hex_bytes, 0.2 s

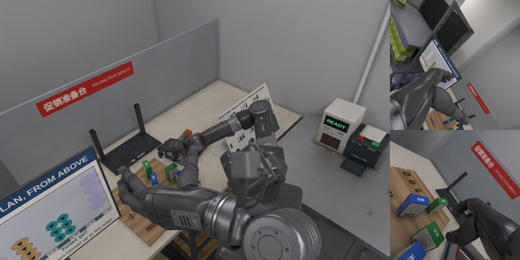R -191 984 954, -24 94 25, -90 -31 29, 47, tips 15 16 124, 24 77 125, 6 78 126, -10 40 66, -21 39 59. L -77 331 310, -27 18 94, 95 -11 29, 96, tips 15 12 123, 21 -106 124, 4 -106 125, -13 -107 122, -28 -104 102. Base. Camera 1999, -4 65 76, 100 6 0

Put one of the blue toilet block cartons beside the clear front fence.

A018A67FA8A57934E0827800800800800800800800800800800800800800800800800800800800800800000800800800800800800800800800800800800800800800800800800
